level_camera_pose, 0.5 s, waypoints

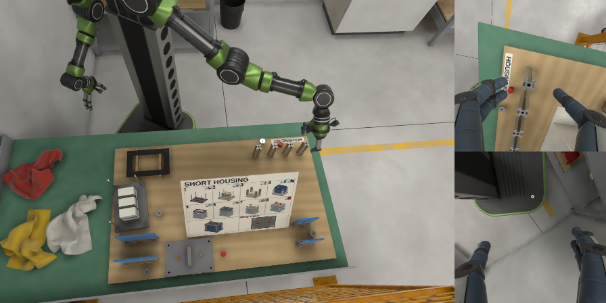R -636 1398 938, 0 100 0, -41 0 -91, 126, tips 0 -75 146, 12 74 147, -12 74 147. L 421 1081 549, 0 100 0, 22 0 -98, 73, tips 0 46 145, 12 -45 147, -12 -44 146. Base. Camera 2075, 6 91 41, 100 -7 0
R341850485500600500459500409126t500500500i500500500m500500500 L605770387500600500522500402073t500500500i500500500m500500500 B500500500

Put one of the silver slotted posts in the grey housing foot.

L605778388500600500512500401058t500491500i500508500m500508500
